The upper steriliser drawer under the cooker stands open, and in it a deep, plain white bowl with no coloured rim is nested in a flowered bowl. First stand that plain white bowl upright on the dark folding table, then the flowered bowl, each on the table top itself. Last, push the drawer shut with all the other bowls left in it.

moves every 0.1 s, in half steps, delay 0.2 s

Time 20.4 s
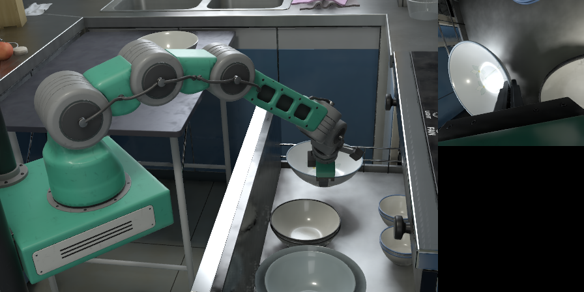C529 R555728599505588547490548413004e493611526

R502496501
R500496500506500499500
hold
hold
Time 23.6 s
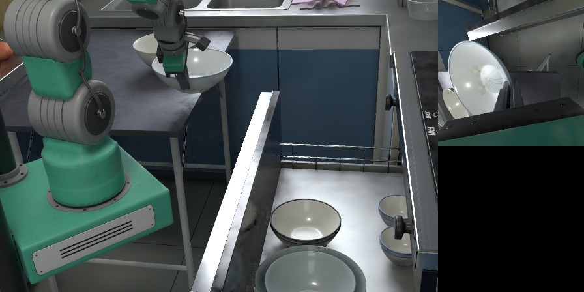C529 R460651607507587549490549414004e431536504

R387498510
R393502512
R421522507
R453542503
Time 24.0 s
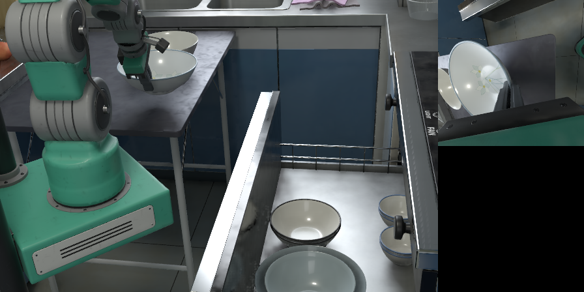C529 R434652609506587549491550414004e426536502

R483544500503498502500
R496534499
R502524501
R500518500
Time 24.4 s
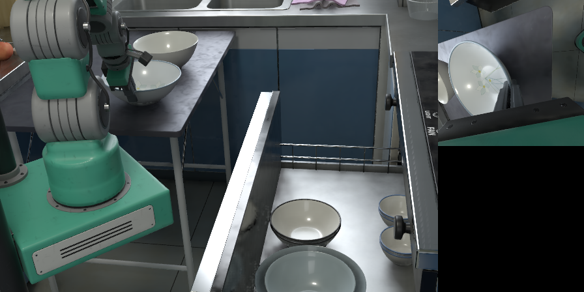C529 R430662609505587549491549413004e425537508

hold
Re501496516
R500508497
hold
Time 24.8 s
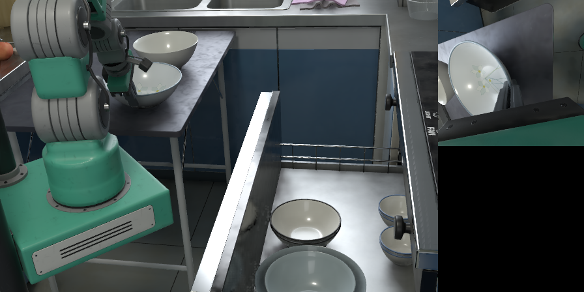C529 R430662610506586551491551415004e425538509

hold
R500498500504498501500
hold
hold
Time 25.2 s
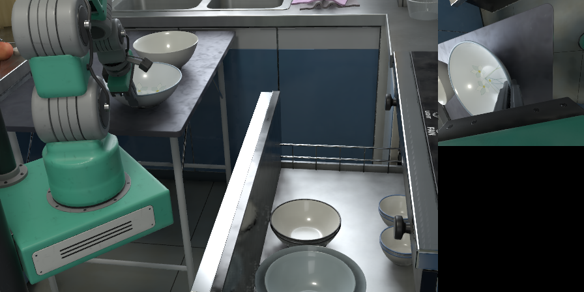C529 R430662609506585552492553415004e425537509

hold
hold
R500496500
hold
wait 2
